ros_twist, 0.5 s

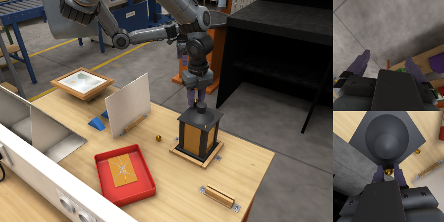R 391 -477 171, 0 0 -100, -100 -8 0, 28. L 556 213 3, 0 0 -100, 0 -100 0, 94. Base. Camera 106 -1183 684, 20 78 -59, 97 -25 -1

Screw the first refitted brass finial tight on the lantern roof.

right_twist: {linear: {x: 0.001, y: 0.000, z: 0.000}, angular: {x: 0.00, y: 0.00, z: 0.10}}
right_gripper: {position: 0.013}
left_twist: {linear: {x: 0.000, y: 0.000, z: 0.000}, angular: {x: 0.00, y: 0.00, z: 0.00}}
left_gripper: {position: 0.094}
cmd_vel: {linear: {x: 0.000, y: 0.000}, angular: {z: 0.000}}
